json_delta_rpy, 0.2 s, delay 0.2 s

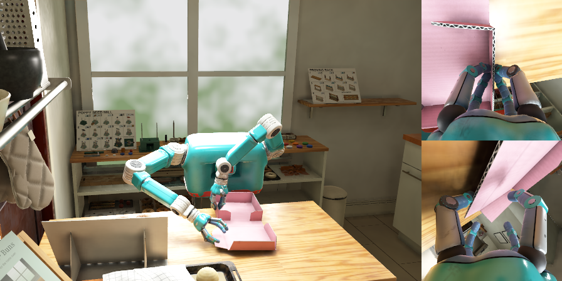R 581 -123 51, 42 76 -50, 23 44 87, 73, tips 0 -43 124, 43 0 123, 0 43 123, -43 0 123. L 306 -90 54, 0 -14 -99, 67 -74 10, 6, tips 0 10 124, 10 0 124, 0 -10 124, -10 0 124. Base. Camera 2077 -434 891, -95 17 -27, 17 99 2

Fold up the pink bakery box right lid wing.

{"left": {"position": {"x": -0.2, "y": -0.1, "z": 23.1}, "grip": 0.39, "thumb": {"thumb_x": 0.0, "thumb_y": 17.0, "thumb_z": 0.3}, "index": {"index_x": 17.9, "index_y": 0.0, "index_z": 0.2}, "middle": {"middle_x": 0.0, "middle_y": -18.0, "middle_z": -0.8}, "ring": {"ring_x": -18.9, "ring_y": 0.0, "ring_z": 0.2}}}
